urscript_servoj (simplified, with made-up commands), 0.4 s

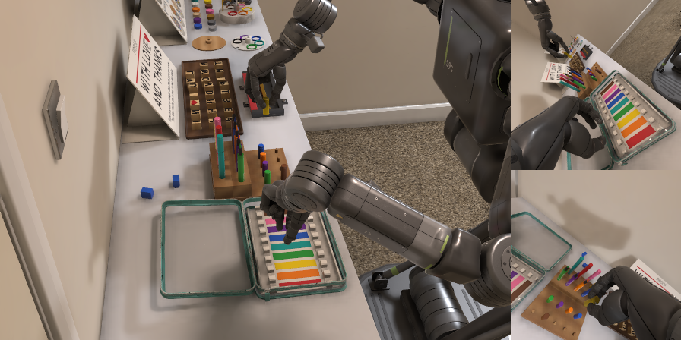R joints 116 34 -113 119 -116 68 -91, 467 -90 201, 0 0 -100, 100 5 0, 6, tips 15 35 124, 24 55 125, 6 58 125, -10 41 59, -21 41 53. L joints 44 52 -29 99 91 -84 -61, 463 262 134, 18 1 -98, -4 100 0, 20, tips 15 -29 125, 24 -64 125, 6 -64 125, -10 -41 66, -21 -39 60. Torso joints 278. Base. Camera 573 1014 851, -6 -79 -61, -100 8 -1
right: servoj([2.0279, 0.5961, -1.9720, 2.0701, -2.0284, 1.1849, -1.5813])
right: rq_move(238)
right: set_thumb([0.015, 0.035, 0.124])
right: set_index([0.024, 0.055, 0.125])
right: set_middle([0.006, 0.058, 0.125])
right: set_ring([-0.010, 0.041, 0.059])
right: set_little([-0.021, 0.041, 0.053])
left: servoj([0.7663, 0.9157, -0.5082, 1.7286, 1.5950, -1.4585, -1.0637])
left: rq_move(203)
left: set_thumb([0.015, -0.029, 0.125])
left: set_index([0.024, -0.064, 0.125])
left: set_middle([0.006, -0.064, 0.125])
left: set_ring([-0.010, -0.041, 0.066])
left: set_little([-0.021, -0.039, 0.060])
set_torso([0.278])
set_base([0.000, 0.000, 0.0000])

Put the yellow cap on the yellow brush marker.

right: servoj([1.9768, 0.5828, -1.9918, 1.7107, -1.9289, 1.0224, -1.9063])
right: rq_move(255)
right: set_thumb([0.016, 0.041, 0.123])
right: set_index([0.023, 0.053, 0.125])
right: set_middle([0.006, 0.054, 0.124])
right: set_ring([-0.011, 0.042, 0.058])
left: servoj([0.7675, 0.9173, -0.5071, 1.7314, 1.5959, -1.4600, -1.0609])
left: rq_move(204)
left: set_middle([0.006, -0.063, 0.125])
left: set_ring([-0.010, -0.040, 0.066])
left: set_little([-0.021, -0.039, 0.059])
set_torso([0.277])
set_base([0.000, 0.000, 0.0001])
